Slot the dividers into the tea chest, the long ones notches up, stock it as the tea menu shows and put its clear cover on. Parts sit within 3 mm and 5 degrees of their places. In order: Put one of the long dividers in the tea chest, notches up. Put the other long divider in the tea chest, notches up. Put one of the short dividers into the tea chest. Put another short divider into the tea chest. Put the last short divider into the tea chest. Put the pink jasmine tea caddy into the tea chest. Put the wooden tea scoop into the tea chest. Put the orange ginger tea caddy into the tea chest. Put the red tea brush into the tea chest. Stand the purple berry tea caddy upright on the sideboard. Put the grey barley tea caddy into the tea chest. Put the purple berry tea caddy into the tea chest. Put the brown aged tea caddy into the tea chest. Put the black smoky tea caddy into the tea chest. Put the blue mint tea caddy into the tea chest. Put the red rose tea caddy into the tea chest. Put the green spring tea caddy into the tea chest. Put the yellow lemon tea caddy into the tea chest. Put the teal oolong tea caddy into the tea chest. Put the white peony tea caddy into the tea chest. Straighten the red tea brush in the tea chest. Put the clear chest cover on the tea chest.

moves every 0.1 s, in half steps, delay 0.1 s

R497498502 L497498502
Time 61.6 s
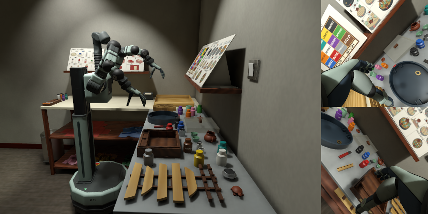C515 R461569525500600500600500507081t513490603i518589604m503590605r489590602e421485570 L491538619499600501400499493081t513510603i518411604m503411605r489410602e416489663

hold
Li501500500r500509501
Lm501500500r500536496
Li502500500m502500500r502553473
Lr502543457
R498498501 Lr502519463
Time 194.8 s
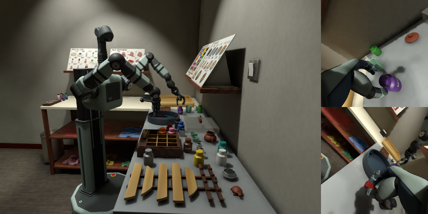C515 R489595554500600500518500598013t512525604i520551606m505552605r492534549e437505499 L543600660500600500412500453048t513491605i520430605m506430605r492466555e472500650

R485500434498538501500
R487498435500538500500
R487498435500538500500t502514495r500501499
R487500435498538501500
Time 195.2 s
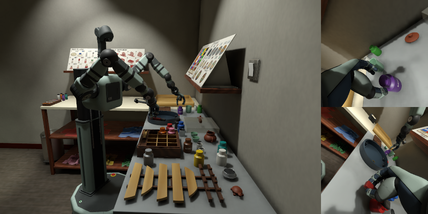C515 R486595540500600500545500589013t512525604i520551606m505552605r492535548e429501491 L543600660500600500412500453048t513491605i520430605m506430605r492466555e472500651

R487500435498538501500
R485498434500538500500
R485498434500538500500
R487498435500538500500
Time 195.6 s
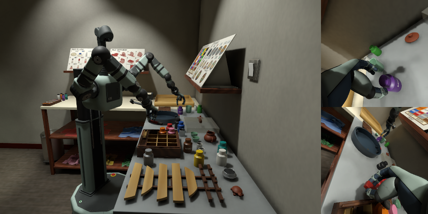C515 R484595526499600500569500573013t512526604i520551606m505552605r492536547e421499484 L543600660500600500412500453048t513491605i520430605m506430605r492466555e472500651

R487500435498538501500
R487500435498536501500e468498474
R487498435499536498500
R485498434499538498500
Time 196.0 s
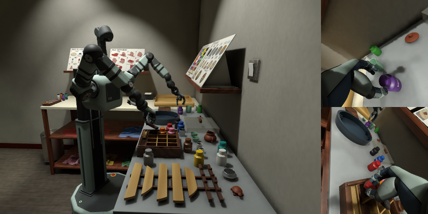C515 R481595512499600500586501551013t512526604i520551606m505552605r492536547e413498479 L543600660500600500412500453048t513491605i520430605m506430605r492466555e472500651

R485500434498538501500t503513496m499493497
R487500435500538500500
R487502435500538500500
R487508435500538500500
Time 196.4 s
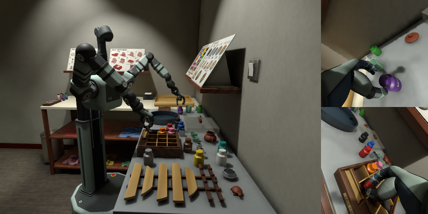C515 R479595498499600501597500524013t514526604i520551606m505552605r492536547e407497476 L543600660500600500412500453048t513491605i520430605m506430605r492466555e472500651

R486520441498534501500
R490532460500522500500
R494538479500512500500
R497524492
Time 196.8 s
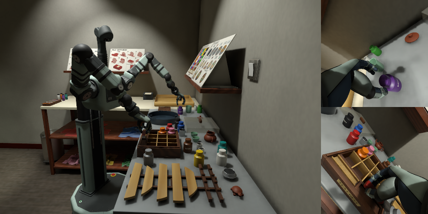C515 R477600487499600501600501503013t514526604i520551606m505551605r492536547e408500473 L543600660500600500412500453048t513491605i520430605m506430605r492466555e472500651

hold
Rt501513496i498492497m500494498
hold
hold
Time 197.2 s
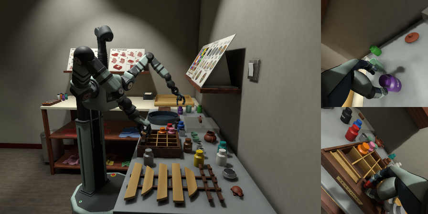C515 R477602487499600501600501502013t514525604i520551606m505551605r492536547e409500473 L543600660500600500412500453048t513491605i520430605m506430605r492466555e472500651

hold
R498502501498502501500
R498506501500504503500
R497510502499504506500
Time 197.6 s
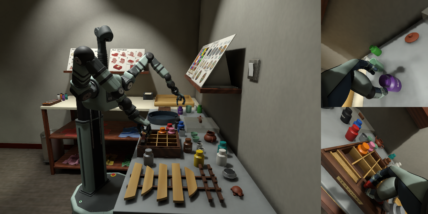C515 R477603487498600500600502501013t513525604i519551606m505551605r492536547e410500474 L543600659500600500412500453048t513491605i520430605m506430605r492466555e472500651

R497510502499504506500
R498508501t500513496
R499508498
R497510500
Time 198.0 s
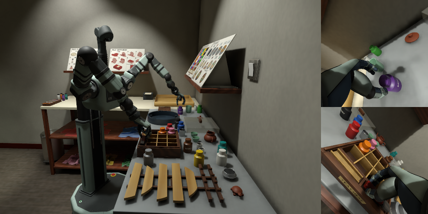C515 R477605487495600500600505499013t513525604i519551605m505551605r492536547e412501475 L543600660500600500412500453048t513491605i520430605m506430605r492466555e472500651

R497512500
hold
R497498500
hold
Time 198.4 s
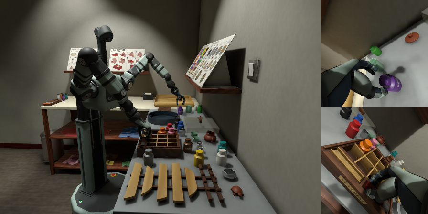C515 R477606487496600500600504499013t512525604i519550605m505551605r492536547e413502474 L543600660500600500412500453048t513491605i520430605m506430605r492466555e472500651

hold
hold
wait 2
R497498500t500509498i500496499m500497498 L497512500t500498500i500503501m500503500
R497496500t500501500i500499500m500499500 L497526500t500495500i500505501m500505500
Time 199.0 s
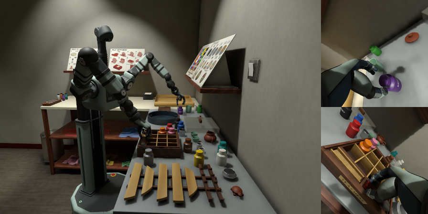C515 R477606487495600500600505499013t512525604i519551605m505551605r492536547e413501475 L543600660500600500412500453048t513491605i520430605m506430605r492466555e473500651

Rt500499500i500501500m500501500 L497532500i500505500m500505500
L498530501t500496500i500505500m500505500
R497498500t500500499i500501500m500501500 L497518500t500496500i500506500m500505500
R497494500t500499500i500501500m500501500 L497504500502500499500t500496500i500505500m500505500
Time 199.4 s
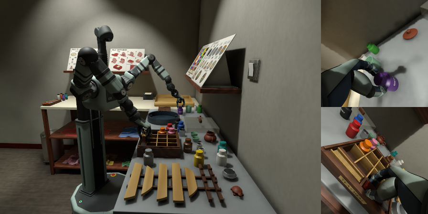C515 R477606487495600500600505499017t512523604i520552605m505553605r492536547e413501475 L543607660500600500412499453037t513486605i520436606m506437605r492466555e476504651

R496486498t500496500i500504500m500504500 Lt500496500i500506500m500505500
R498476497t500492500i500509500m500508500r500499503 Lt500495500i500506500m500505500
R500470487t500490500i500512500m500511500r500499504 Lt500495500i500506500m500505500
R504470472t501489500i500512500m500512500r500500505 Lt500500499i500500499m500505500
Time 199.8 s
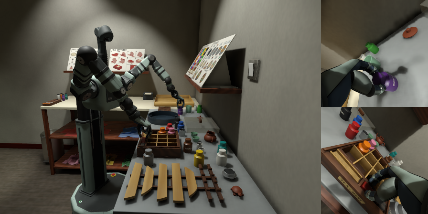C515 R477602487496600500600504499028t512518604i520558606m505559605r492535549e410499475 L543607660500600500412500453028t513483605i520442606m506443605r492466555e476504651

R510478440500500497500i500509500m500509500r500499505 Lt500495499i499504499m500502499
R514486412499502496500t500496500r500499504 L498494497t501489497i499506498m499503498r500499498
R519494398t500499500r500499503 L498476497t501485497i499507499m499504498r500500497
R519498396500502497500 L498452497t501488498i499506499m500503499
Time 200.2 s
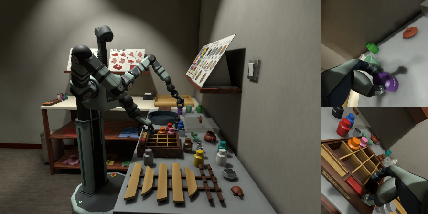C515 R480598473497600500600503498048t513509604i520569606m505569606r492534554e406501471 L543606659500600500412500453026t513482604i520443605m505444605r492466554e475503651

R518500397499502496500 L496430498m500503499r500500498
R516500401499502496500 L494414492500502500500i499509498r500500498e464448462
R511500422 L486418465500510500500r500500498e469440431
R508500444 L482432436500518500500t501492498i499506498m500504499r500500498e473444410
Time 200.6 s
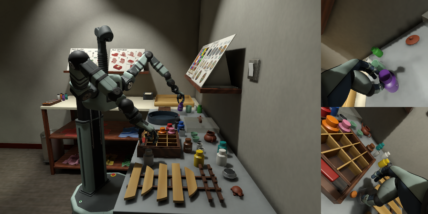C515 R484598452500600500600500497048t513509604i520569606m505569605r492534555e406508465 L543591658500600500411500454013t513473603i520449605m505447604r492466551e468492643

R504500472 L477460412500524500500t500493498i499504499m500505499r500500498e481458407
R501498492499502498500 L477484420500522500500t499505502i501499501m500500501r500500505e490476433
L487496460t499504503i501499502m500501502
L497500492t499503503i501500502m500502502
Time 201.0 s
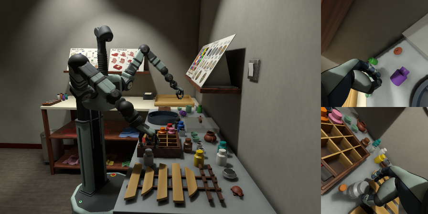C515 R485598446500600500600500497048t513509604i520569606m505569605r492534555e406509465 L539584643500600501405501467004t513468602i519452604m505451604r492466551e465486630

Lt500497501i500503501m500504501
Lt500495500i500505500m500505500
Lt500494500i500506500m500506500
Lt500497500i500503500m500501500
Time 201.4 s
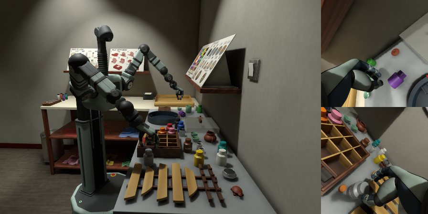C515 R485597446500600500600500496048t513509604i520569606m505569605r492534555e406509465 L539584642500600500405500468004t513470605i520454606m505453606r492466555e464485629

L500502497504500502500t500504500i500493500m500494500
L504510495510500503500t500509499i500490499m500489499
L510522487516502505500t500512500i500487500m500488500
L517532480526502508500t500512500i500487500m500488500
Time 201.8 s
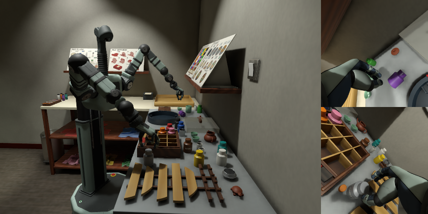C515 R485597446500600500600500496048t513509604i520569606m505569605r492534555e406509465 L539586641499600505405500469011t513473604i520449606m505448605r492466555e468487624

L519538476532502509500t500512500i500488500m500489500
L519540476533502510500t500512500i500489499m500489500
L518540477533504510500t500509500i500491499m500491500
L518540477533504510500
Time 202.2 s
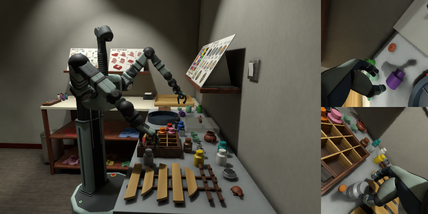C515 R485598446500600500600500496048t513509604i520569606m505569605r492534555e406509465 L544594636491596528404500470040t513487605i520434605m505434605r492466555e478496607

L518542477532502509500
L518546477532502509500
L514542482525502506500t500501500
L507534490515502504500
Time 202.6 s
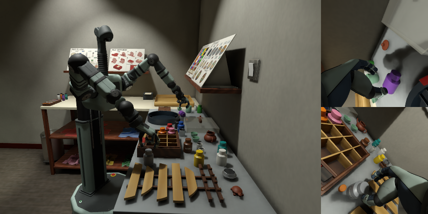C515 R485598446500600500600500496048t513509604i520569606m505569605r492534555e406509465 L548603632486586549404500473047t513490605i520430605m505430605r492466555e485509592

L502520496508502501500
hold
L500500503500500500500
hold
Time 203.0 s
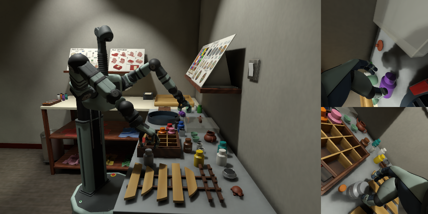C515 R485598446500600500600500496048t513509604i520569606m505569605r492534555e406509465 L548607631485583554404500473048t512491605i520430605m505430605r492466555e486513590

Lt500499500i500501500m500501500
L498514504t500496500i500504500m500504500
L496534511t500495500i500505500m500505500
L496548515t500495500i500505500m500505500
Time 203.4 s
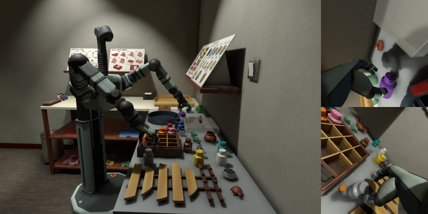C515 R485598446500600500600500496048t513509604i520569606m505569605r492534555e406509465 L548609631485583554404500473044t513489605i520433605m505433605r492466555e488515590

L496550515t500496500i500505500m500505500
L497534510t500496500i500504500m500505500
L498514504t500496500i500504500m500505500
Lt500496500i500504500m500499500
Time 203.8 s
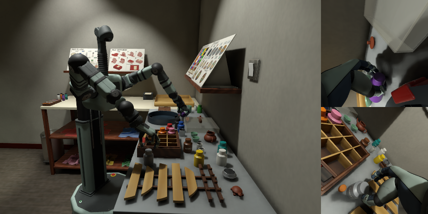C515 R485598446500600500600500496048t513509604i520569606m505569605r492534555e406509465 L548618634485583554404500473033t513484605i520438605m505439605r492466555e491520591

Lt500495500i500504500
Lt500495500i500504501
Lt500497499i499501500m500503499
Lt501492498i499503499m500506499r500500498
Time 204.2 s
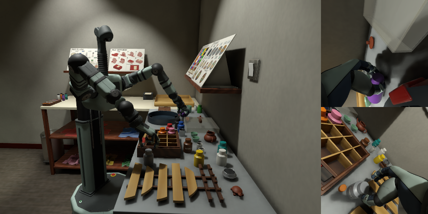C515 R485598446500600500600500496048t513509604i520569606m505569605r492534555e406509465 L548618634485583554404500473029t512481605i520441606m505437605r492466555e491520591

Lt501487497i499506498m500508498
L498484501i499507498r500500497
L498466501t501486496i499508498m500507498
L498460504493498498500r500500498
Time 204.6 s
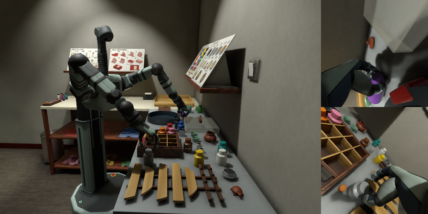C515 R485598446500600500600500496048t513509604i520569606m505569605r492534555e406509465 L548616634485583554404500473026t513480604i520442605m505440605r492466553e490518591

L496464505488496494500r500500498
L496474508480492490500r500500498
L497484510472488486500
L496490511470486483500r500500498
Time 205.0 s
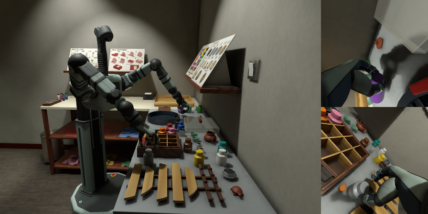C515 R485598446500600500600500496048t513509604i520569606m505569605r492534555e406509465 L548609634488589543405502469026t513480604i520442605m506440605r492466550e488510598

L496490511470486483500
L496490511470486480500
L494490509470486480500t501487497r500499498
L493490510472488479500
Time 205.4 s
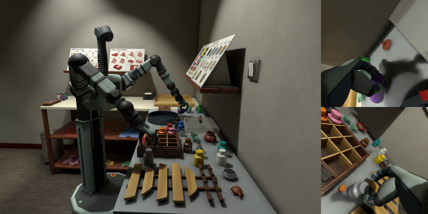C515 R485598446500600500600500496048t513509604i520569606m505569605r492534555e406509465 L548608635498598521409507458026t513480604i520442605m506440605r492466549e486504609

L496490511472488479500
L496492511472488479500
L494492509472490479500r500499500
L493492510473490480500
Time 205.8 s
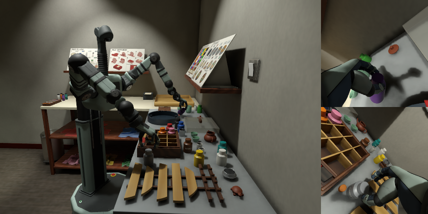C515 R485598446500600500600500496048t513509604i520569606m505569605r492534555e406509465 L547606637512599501415511448026t513480604i520442605m506440605r492465547e484501621

L493494510473490480500
L494496509470488480500
L494496509470488480500
L494498509471490482500
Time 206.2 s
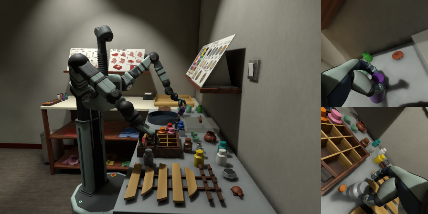C515 R485598446500600500600500496048t513509604i520569606m505569605r492534555e406509465 L547605638528594482421511439026t513480604i520442605m506440605r492464547e482500633

L493500510470490483500
L494498509468488481500
L493498510471488482500
L494500509473488480500
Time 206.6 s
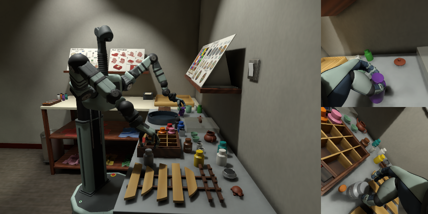C515 R485598446500600500600500496048t513509604i520569606m505569605r492534555e406509465 L546605639542583464428507431026t513480604i520442605m506441605r492464547e479504646

L496500508472488479500
L493500508472486479500
L493500508473486478500
L494500505477488480500
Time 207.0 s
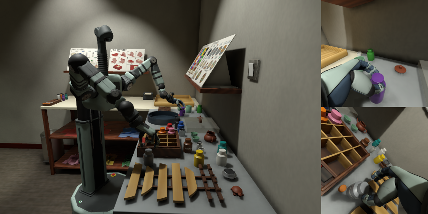C515 R485598446500600500600500496048t513509604i520569606m505569605r492534555e406509465 L546605640558567454436502423026t513480604i520442605m506441605r492464547e478511657

L494500505484492485500
L495498504490496490500
hold
hold
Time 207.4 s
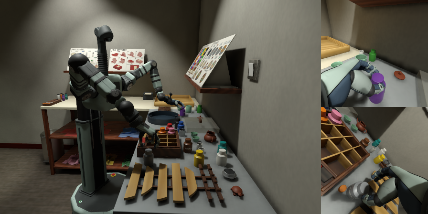C515 R485598446500600500600500496048t513509604i520569606m505569605r492534555e406509465 L546604641567556451441500420026t513480604i520442605m506441605r492464547e478515661

hold
L498500497503500500500
L498500494508500501500
L500500493511500502500
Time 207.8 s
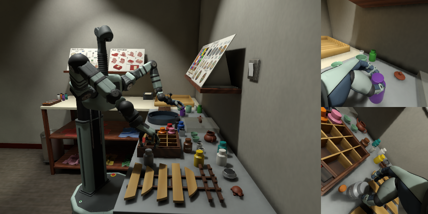C515 R485598446500600500600500496048t513509604i520569606m505569605r492534555e406509465 L546605641566557452440502420026t513480604i520442605m506441605r492464547e478515660

L500500493511500502500
L498504494
L498506497503500500500
L498510501
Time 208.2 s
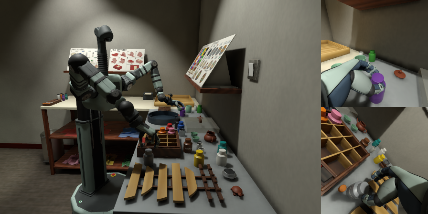C515 R485598446500600500600500496048t513509604i520569606m505569605r492534555e406509465 L546606640566561455440505420026t513480604i520442605m506441605r492464547e480515659

L498510501
L497510502
L496506501
L497498500
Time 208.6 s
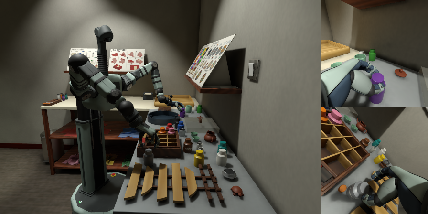C515 R485597446500600500600500496048t513509604i520569606m505569605r492534555e406509465 L546608640566560455440506420026t513480604i520442605m506441605r492464547e481517659

hold
hold
L496498501
hold
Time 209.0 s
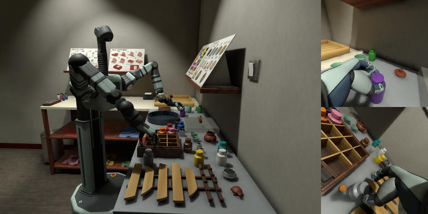C515 R485598446500600500600500496048t513509604i520569606m505569605r492534555e406509465 L546607640566561455440506420026t513480604i520442605m506441605r492464547e480517659

hold
R497512502t500503500i500499500m500498500 L497500502t500491498i500505499m499505499
R497526502t500506500i500496500m500495500 Lt500497500i500501500m500501500
R497534502m500495500 Lt500501500i500499500m500499500
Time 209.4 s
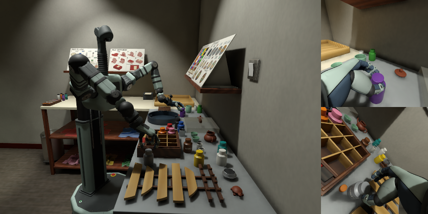C515 R485600447500600500600500496044t513511604i520568606m505567606r492534555e407510464 L546607640566560455440506420027t513481604i520441605m505440605r492464547e480517659

R497530502t500505500i500495500m500495500 L497496500
R497518502t500504500i500495500m500495500 L499480498501500502500i500499500m500499500
Ri500494500m500495500 L499464498504502505500t500501500i500499500m500499500
Rt500503500i500494500m500495500 L499458498511504514500t500503500i500497500m500497500
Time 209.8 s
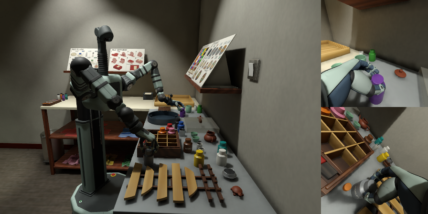C515 R485605447500600500600500496032t513517604i520562606m505561606r492534555e408512463 L546604640564562456440506420030t513482604i520440605m505439605r492464547e478512658

Rt500504500i500494500m500494500 L499466498518504524500t500507500i500493500m500493500r500501503
Ri500494500m500494500 L500478500522504529500t500508500i500492500m500492500r500501504
Rt500499500m500500499 L501488502523504530500i500494500m500495500r500501505
Rt500506499i500497499m500498498 L503494500523504530500r500501505
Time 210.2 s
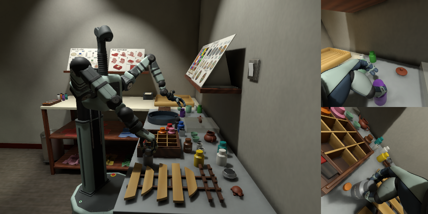C515 R485605447500600500600500496027t513517605i520556606m505557606r492534555e408512463 L546600640549579464436505423045t513489604i520432605m505431605r492465551e476501648

R497496500t501512498i499496499m500495498r500500498 L502496499523506530500m500499500
R497478500t501517496i499494498m500493498 L502496499523506530500t500501500i500499500
R498456501t501515497r500500497 L502496499524506529500r500500501
R499432506t501515497i499492498m500492498 L502496499523508528500r500500501
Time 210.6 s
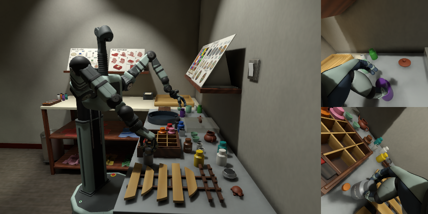C515 R485600447500600500600500496025t513519604i520557606m505557605r492534553e407510464 L546600640528593477432503426047t513491604i520431605m506430605r492466555e477497636

R501420514r500500498 L502498499523508528500
R502436546500504500500r500500498 L502498499524506529500
R504460579500506500500 L502498499525506526500
R505482601500506500500t501515496m500492497r500500498 L502500499520506520500
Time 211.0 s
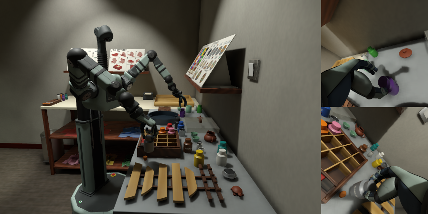C515 R486588456500600500600500494025t513519605i520556606m505556606r492534551e404500470 L546599640508600494428501430048t513491604i520431605m506430605r492466555e480497625

R506492608500508500500 L502500499514506515500
R504498609500508500500r500501498 L500500500506502508500
R503500605500506500500 L498498501
R503508580500504500500 L496498501500500500500
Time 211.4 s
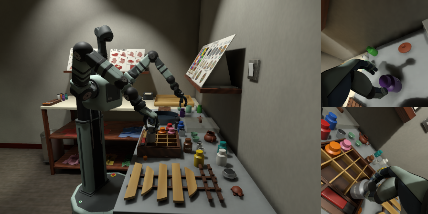C515 R487587479500600499599500488025t513519604i520556606m505556605r492535549e408494480 L546600640500600500427500432048t513491604i520431605m506430605r492466555e482498621

R500514550502504499500r500501499e525502514
R500512523e516508501 L499498498
hold
hold
